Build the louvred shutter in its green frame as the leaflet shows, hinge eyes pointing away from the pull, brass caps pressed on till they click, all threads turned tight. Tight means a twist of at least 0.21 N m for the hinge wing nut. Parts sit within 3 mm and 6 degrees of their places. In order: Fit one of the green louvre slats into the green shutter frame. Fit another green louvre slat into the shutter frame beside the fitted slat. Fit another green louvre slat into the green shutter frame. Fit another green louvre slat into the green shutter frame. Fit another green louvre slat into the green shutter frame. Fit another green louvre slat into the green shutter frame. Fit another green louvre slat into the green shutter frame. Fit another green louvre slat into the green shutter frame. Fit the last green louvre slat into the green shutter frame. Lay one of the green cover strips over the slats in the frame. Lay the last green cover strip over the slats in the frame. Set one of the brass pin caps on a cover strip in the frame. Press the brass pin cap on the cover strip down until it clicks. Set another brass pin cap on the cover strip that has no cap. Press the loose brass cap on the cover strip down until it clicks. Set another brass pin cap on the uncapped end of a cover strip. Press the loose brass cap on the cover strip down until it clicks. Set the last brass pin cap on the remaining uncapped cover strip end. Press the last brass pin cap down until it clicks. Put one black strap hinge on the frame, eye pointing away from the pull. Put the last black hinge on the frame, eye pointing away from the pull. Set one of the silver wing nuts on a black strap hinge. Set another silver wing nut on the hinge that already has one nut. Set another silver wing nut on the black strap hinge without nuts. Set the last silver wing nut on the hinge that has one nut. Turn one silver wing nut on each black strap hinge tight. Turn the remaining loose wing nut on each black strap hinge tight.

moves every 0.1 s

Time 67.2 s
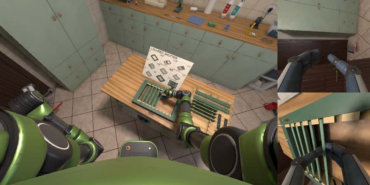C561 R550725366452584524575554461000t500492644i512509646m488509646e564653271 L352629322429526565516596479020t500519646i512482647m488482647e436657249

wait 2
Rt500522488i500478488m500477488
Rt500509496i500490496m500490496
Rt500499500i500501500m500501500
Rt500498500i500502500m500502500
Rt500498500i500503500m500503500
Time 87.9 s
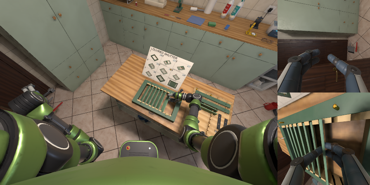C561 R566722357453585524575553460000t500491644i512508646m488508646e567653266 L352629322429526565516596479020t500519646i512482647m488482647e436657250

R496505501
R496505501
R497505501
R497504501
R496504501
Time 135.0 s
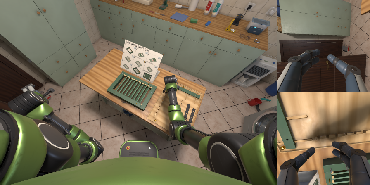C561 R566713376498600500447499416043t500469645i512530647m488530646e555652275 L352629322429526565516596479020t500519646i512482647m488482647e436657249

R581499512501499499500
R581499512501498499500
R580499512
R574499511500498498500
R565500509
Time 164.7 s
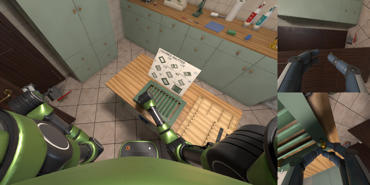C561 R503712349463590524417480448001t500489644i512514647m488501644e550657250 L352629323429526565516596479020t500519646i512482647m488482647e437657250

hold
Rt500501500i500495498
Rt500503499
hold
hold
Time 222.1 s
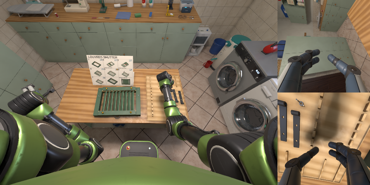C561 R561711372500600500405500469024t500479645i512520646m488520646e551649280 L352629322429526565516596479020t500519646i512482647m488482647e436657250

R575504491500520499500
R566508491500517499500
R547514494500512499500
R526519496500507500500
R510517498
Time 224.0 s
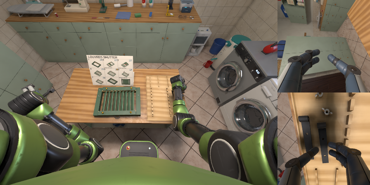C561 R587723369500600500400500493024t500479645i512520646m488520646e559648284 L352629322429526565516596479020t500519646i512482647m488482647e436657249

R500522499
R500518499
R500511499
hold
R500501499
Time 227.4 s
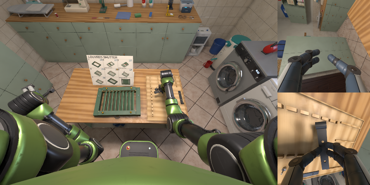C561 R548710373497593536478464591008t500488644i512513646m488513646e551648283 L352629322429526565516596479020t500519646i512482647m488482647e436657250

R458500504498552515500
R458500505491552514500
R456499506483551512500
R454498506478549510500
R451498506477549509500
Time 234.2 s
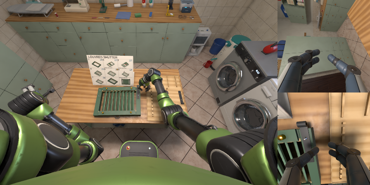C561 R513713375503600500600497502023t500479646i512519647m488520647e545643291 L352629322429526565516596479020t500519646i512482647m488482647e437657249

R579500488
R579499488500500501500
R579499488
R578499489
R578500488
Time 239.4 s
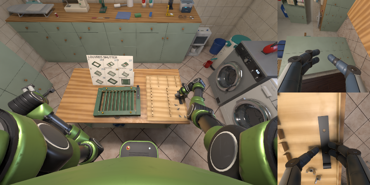C561 R595729364500600500600500501023t500479646i512520646m488520646e578639293 L352629322429526565516596479020t500519646i512482647m488482647e436657249

Rt500504500i500496500m500496500
R499501498t500505500m500495500
Rt500505500i500496500
Rt500505500i500495500m500495500
Rt500505500m500495500
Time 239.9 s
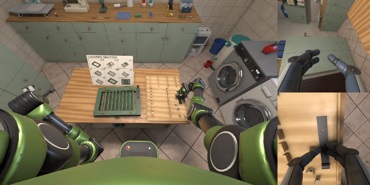C561 R595729364500600500600500502013t500485646i512516646m488515647e578639293 L352629322429526565516596479020t500519646i512482647m488482647e436657249

Rt500505500i500496500m500495500
Rt500505500i500495500m500495500
Rt500505500i500495500m500494500
Rt500505500i500499500m500494500
Rt500503499i500497499m500497499
Rt500507496i500494497m500494497
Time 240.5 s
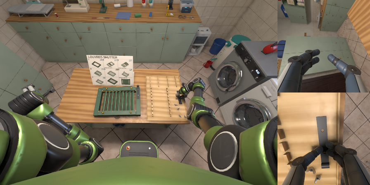C561 R596728364500600500600500502007t500489647i512514647m488513648e578639293 L352629323429526565516596479020t500519646i512482647m488482647e436657250

Rt500511494i500490496m500490495
Rt500513494i500489496m500489496
Rm500489496
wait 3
R499499498
R499494498
R499486498
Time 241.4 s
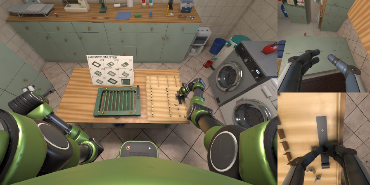C561 R595728364500600500600500501007t500489646i512514647m488514647e578639292 L352629322429526565516596479020t500519646i512482647m488482647e436657249

R499476499
R499466499
R499459499
R500461499
R500469499
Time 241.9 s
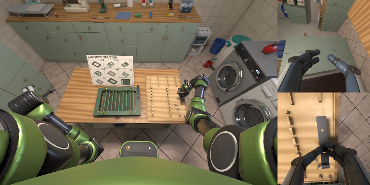C561 R595714364500600500600500502007t500489646i512514647m488514647e576643288 L352629322429526565516596479020t500519646i512482647m488482647e436657249

R500482499
hold
hold
hold
hold
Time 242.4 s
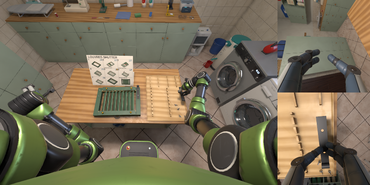C561 R595710364500600500600500502007t500489646i512514647m488514647e575643287 L352629322429526565516596479020t500519646i512482647m488482647e436657249

B501505499
B502514499
B503524500
B504533501
B505542501
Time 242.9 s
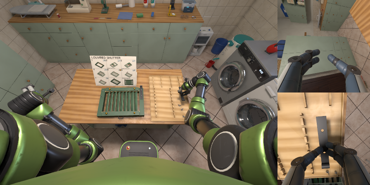C561 R594710364500600500600500502007t500489646i512514647m488514647e576643287 L351628322428526565516597479020t500519646i512482647m488482647e436657249

B507550500
B507556500
B508560501
B508562501
B509564501
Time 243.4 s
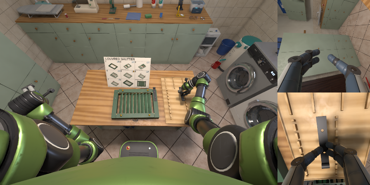C561 R595710364500600500600500502007t500489646i512514647m488514647e579643286 L352629322429526565516596479020t500519646i512482647m488482647e440657249

B508565501
B508564501
B508561500
B508556500
B507550501
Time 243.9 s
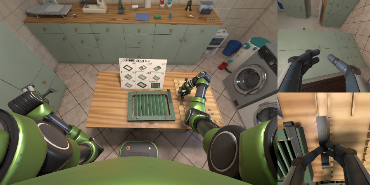C561 R596710364500600500600500502007t500489646i512514647m488514647e579643286 L352629322429526565517596479020t500519646i512482647m488482647e440657249

B505544501
B504536500
B504526500
B503517500
hold
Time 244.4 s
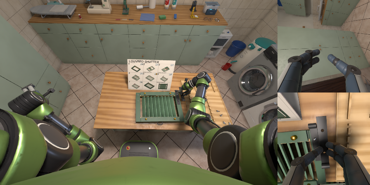C561 R596710364500600500600500502007t500489646i512514647m488514647e577643287 L353629322429526565517596479020t500519646i512482647m488482647e438657249

hold
hold
hold
hold
hold
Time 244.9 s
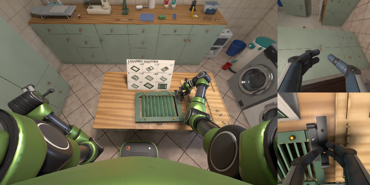C561 R595710364500600500600500502007t500489646i512514647m488514647e574643287 L352628322429526565516596479020t500519646i512482647m488482647e435657249

R491498499502495499500
R483499498504488497500
R471499497507477495500
R460499497509469493500
R450499497513461490500
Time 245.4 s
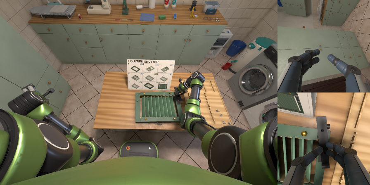C561 R587710364504600508597494524007t500489646i512514647m488514647e570646283 L352629322429526565516596479020t500519646i512482647m488482647e436657249

R444500496516456487500
R443500496517452486500
R444499496516450486500
R447499496513449486500
R450500497510449487500
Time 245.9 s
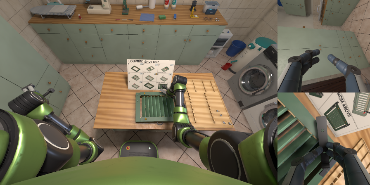C561 R563710363508593536555466576007t500489646i512514647m488514647e558653271 L352629322429526565516596479020t500519646i512482647m488482647e437657250

R451500498507449487500
R452500498505448487500
R452499498502448487500
R453499498500448486500
R452498499497448486500
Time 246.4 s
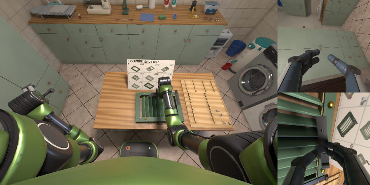C561 R540710363493590543471457585007t500489646i512514647m488514647e551654268 L352629322429526565516596479020t500519646i512482647m488482647e436657250

R451499499494448486500
R449498500490449486500
R447499500488449486500
R444498501485450486500
R443498500484451486500
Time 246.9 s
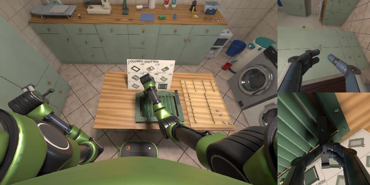C561 R516710363488598518412481543007t500489646i512514647m488514647e541649278 L352629322429526565516596479020t500519646i512482647m488482647e436657249

R445498500485455487500
R451499499488460490500
R466505499492472494500
R481510499496484497500
R493510499498493499500
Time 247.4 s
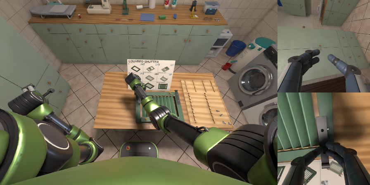C561 R500713362496600500400496499007t500489646i512514647m488514647e528641288 L352629322429526565517596479020t500519646i512482647m488482647e437657249

hold
hold
hold
hold
hold
R501499499501500500500
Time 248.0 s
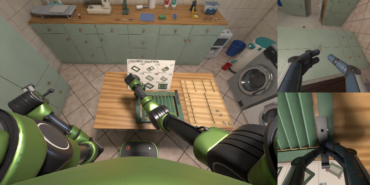C561 R499714362496600499400496498007t500489646i512514647m488514647e527640289 L352629322429526565516596479020t500519646i512482647m488482647e437657249

hold
hold
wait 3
R502499499
hold
hold
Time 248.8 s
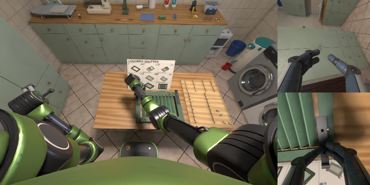C561 R500714362496600500400496498007t500489646i512514647m488514647e527641288 L352629322429526565516596479020t500519646i512482647m488482647e437657249

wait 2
R499499499
R496499498
R494499499500500499500
R494498499
R494498499
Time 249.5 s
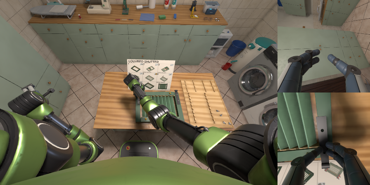C561 R498714362497600500400497498007t500489646i512514647m488514647e526640289 L352629322429526565516596479020t500519646i512482647m488482647e437657249

R494499499
R496501499
R498503499
R500505498
R500506499
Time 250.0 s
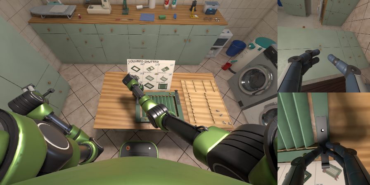C561 R496715362498600500400498498007t500489646i512514647m488514647e524639290 L352629322429526565516596479020t500519646i512482647m488482647e437657249

R501506499
R501506499
R501506499
R501506499
R501506499
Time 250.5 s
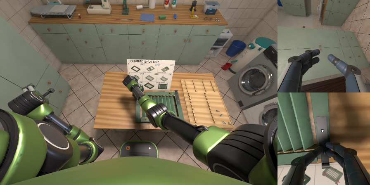C561 R496718362498600500400498498007t500489646i512514647m488514647e524638291 L352629322429526565516596479020t500519646i512482647m488482647e437657249

R501504499
hold
hold
hold
R501500499
Rt500508496i500493497m500492497
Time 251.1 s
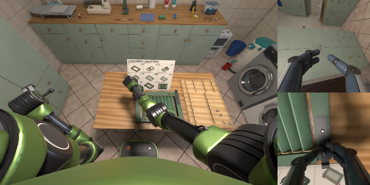C561 R496719362497600500400497498007t500489646i512514647m488514647e523637292 L352629322429526565516596479020t500519646i512482647m488482647e437657249

Rt500498498i500500498m500500498
Rt500491500i500505499m500505499
Rt500489500i500507499m500507499
Ri500506501
Rt500496500
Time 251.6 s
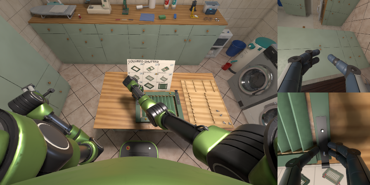C561 R496719362497600500400497498022t500480645i512519646m488519646e523637292 L352629322429526565516596479020t500519646i512482647m488482647e437657249

Rm500501500
R501498499
R501490499
R503482498t500503500i500496499m500498500
R519480493t500504500i500494499m500496500
R539484488500501500500i500495500
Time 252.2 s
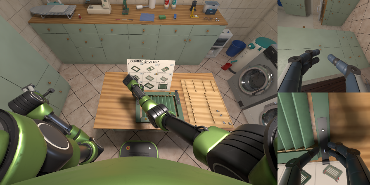C561 R496716362497600500400497498022t500480645i512519647m488520646e525640289 L352629322429526565516596479020t500519646i512482647m488482647e437657249

R561491481499502500500t500504500m500496500
R574496478499503500500t500501500i500499500m500499500
R581499475500504500500t500505498i500496498m500497499
R583500475500504499500t500501500i500499500m500500501
R583500475500503499500t500504499i500496499m500497499
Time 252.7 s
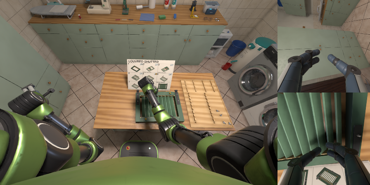C561 R527713353497600500400497502011t500486644i512513646m488515646e542651273 L352629322429526565516596479020t500519646i512482647m488482647e436657249

R582499475500503499500t500507497i500494498m500494498
R582499475500503499500t500499501i500501500m500499500
R582500475500503499500i500503501
R583500475500503499500
R583500475500504499500
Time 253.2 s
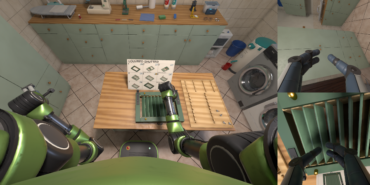C561 R560713344497600500400497506010t500486645i512513646m488513646e553656258 L352629322429526565516596479020t500519646i512482647m488482647e436657250

R583500475500504499500
R583500475500503499500
R583500475500503499500
R582500475500503499500
R582499476500504499500
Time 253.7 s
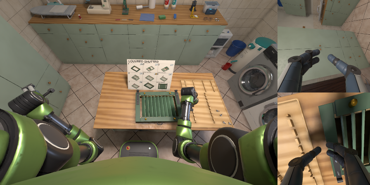C561 R599713333497600500401497512012t500485645i512514646m488514646e557657253 L352629323429526565516596479020t500519646i512482647m488482647e436657250

R583499476
R583499476500503499500
R583500476500503499500
R583500476500504499500
R584500476500504499500
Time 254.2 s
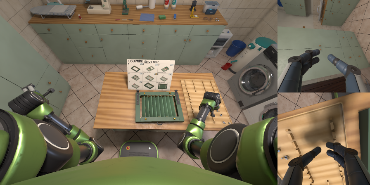C561 R635713323497600500401497517012t500485645i512514646m488514646e566655258 L352629323429526565516596479020t500519646i512482647m488482647e436657250

R583499476499503499500
R583499476499503499500
R583499477500503499500
R583499477500503499500
R577501478500503499500
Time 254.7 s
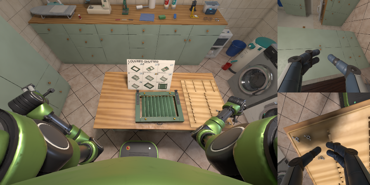C561 R667713313497600499402497521012t500485645i512514646m488514646e586648266 L352629323429526565516596479020t500519646i512482647m488482647e436657250

R568504480500503499500
R546511487
R525516493
R508515498
hold
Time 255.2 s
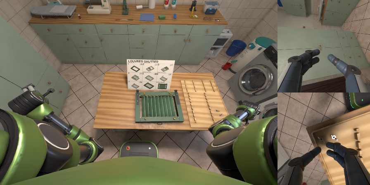C561 R690718307497600499403497524012t500485645i512514646m488514646e602638271 L352629323429526565516596479020t500519646i512482647m488482647e435657250

hold
hold
hold
hold
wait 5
R498498499
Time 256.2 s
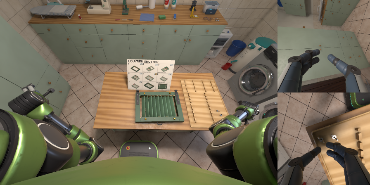C561 R690719307498600499403498524012t500485645i512514646m488514646e602638271 L352629323429526565516596479020t500519646i512482647m488482647e436657250

hold
hold
hold
R499503499505500502500
R499508498511500505500
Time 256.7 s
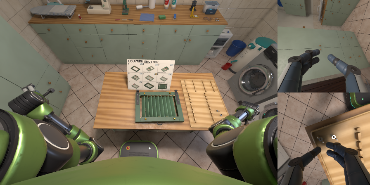C561 R690720307496600502403496524012t500485645i512514646m488514646e602639270 L352629323429526565516596479020t500519646i512482647m488482647e436657250

R499514497515500507500
R500517497516500508500
R500518498512500505500
R500517498
R499512499
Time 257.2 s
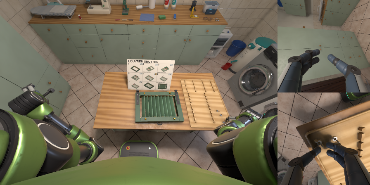C561 R689727307488598519404484522012t500485645i512514646m488514646e606637267 L352629323429526565516596479020t500519646i512482647m488482647e436657250

R499506499501500500500
hold
Rt500504500i500497500m500497500
Rt500505500i500496500m500496500
Rt500505500i500496500
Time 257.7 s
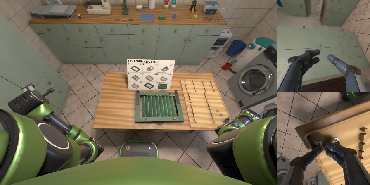C561 R690728307488597519404484522006t500489645i512512646m488511646e607636267 L352629323429526565516596479020t500519646i512482647m488482647e436657250

Rt500505500i500496500m500496500
Rt500505500i500496500m500496500
Ri500496500m500496500
R499497499t500503500i500495500m500496500
R500489499t500502499i500499499m500500499
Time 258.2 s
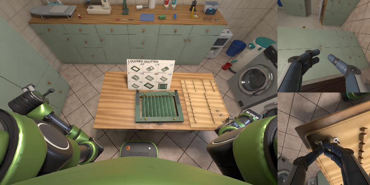C561 R690728307488597519404484522000t500493646i512508647m488506646e607636267 L352629323429526565516596479020t500519646i512482647m488482647e436657250

R499478499t500505498i500497498m500499499
R499461500500499500500t500508496i500495497m500497498
R492451501500498500500i500494497m500496498
R471456506500492500500i500493498m500496499
R446472510499485501500i500493497m500496499
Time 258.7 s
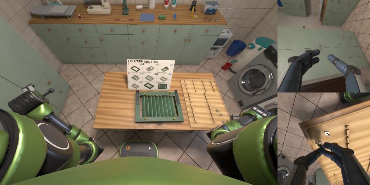C561 R684712309487597518403484517000t500496644i512508646m488505645e599642264 L352629323429526565516596479020t500519646i512482647m488482647e436657250

R427487514499480501500
R419495517499477501500
R417499517499477501500i500493497
R417500517499477502500
R418500517499477502500
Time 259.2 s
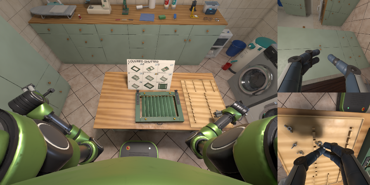C561 R650710316482598511402483485000t500496644i512507646m488504645e575654257 L352629323429526565516596479020t500519646i512482647m488482647e436657250

R418500517499477502500
R418500517499477501500
R418500517499477501500
R418500517500477501500
R418500517499476502500
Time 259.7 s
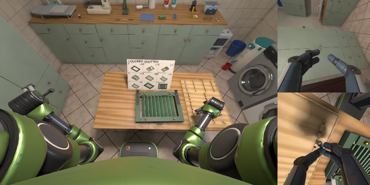C561 R618710322479598503412483456000t500496644i512507646m488504645e558657248 L352629323429526565516596479020t500519646i512482647m488482647e436657250

R418500517499477502500
R418501517499477501500
R418501517499477501500
R418501517499477501500
R418500518500477501500
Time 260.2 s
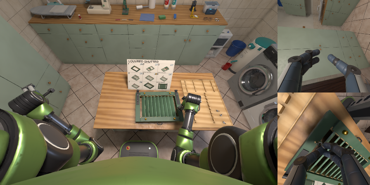C561 R579710331480598493435481427000t500496644i512507646m488504645e553657240 L352629323429526565516596479020t500519646i512482647m488482647e436657250

R418501517500477501500
R418500517499477501500
R418500517499477501500
R418500518499477501500
R417500518499477501500
